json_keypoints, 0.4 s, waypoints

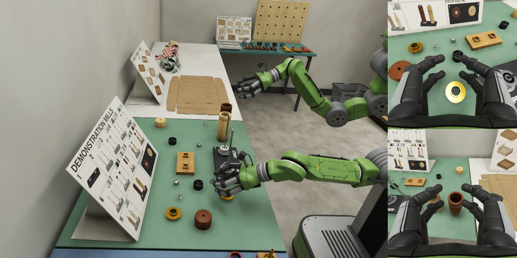R 657 -277 1015, 90 7 -44, 8 -100 0, 35, tips 18 -26 147, 18 25 146, -18 26 147, -18 -26 147. L 786 165 868, 80 -29 -53, -33 -94 1, 28, tips 18 22 146, 18 -22 147, -18 -22 146, -18 22 147. Base. Camera 910 823 1480, -4 -85 -52, -100 2 5
{"right": {"points": [549.8, -286.1, 1067.5, 655.1, -249.9, 1015.1, 659.6, -304.4, 1015.0], "thumb": [18.4, -25.5, 146.5], "index": [18.4, 25.1, 146.3], "middle": [-18.4, 25.8, 146.6], "ring": [-18.4, -25.7, 146.5]}, "left": {"points": [690.0, 199.5, 931.4, 778.3, 142.7, 868.5, 794.2, 187.9, 868.2], "thumb": [18.4, 21.8, 146.4], "index": [18.4, -22.0, 146.7], "middle": [-18.4, -22.0, 146.4], "ring": [-18.4, 22.0, 146.7]}, "base": [0.0, 0.0, 0.000]}

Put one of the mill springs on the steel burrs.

{"right": {"points": [550.3, -286.0, 1067.3, 655.6, -249.6, 1014.9, 660.1, -304.3, 1014.8], "thumb": [18.4, -25.6, 146.5], "index": [18.4, 25.2, 146.3], "middle": [-18.4, 25.9, 146.6], "ring": [-18.4, -25.4, 146.5]}, "left": {"points": [734.0, 226.0, 928.8, 821.2, 168.1, 865.4, 837.9, 213.1, 865.4], "thumb": [18.4, 21.6, 147.0], "index": [18.4, -21.5, 146.6], "middle": [-18.4, -22.5, 146.8], "ring": [-18.4, 22.6, 146.7]}, "base": [-0.1, 0.0, 0.000]}
